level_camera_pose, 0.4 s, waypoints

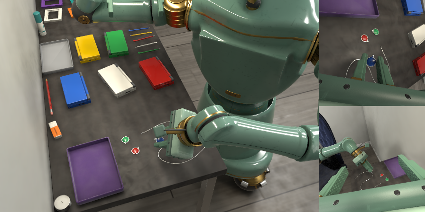R -60 411 682, 8 32 -94, -99 -5 -10, 110. L -3 667 479, -53 75 39, 13 -38 91, 21. Camera 1515, -1 75 67, 100 1 0
R485603420508532406401495490110 L499667370447575539513462591021

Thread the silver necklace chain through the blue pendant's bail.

R485610413501540408400499498089 L502664368437561548502439579018
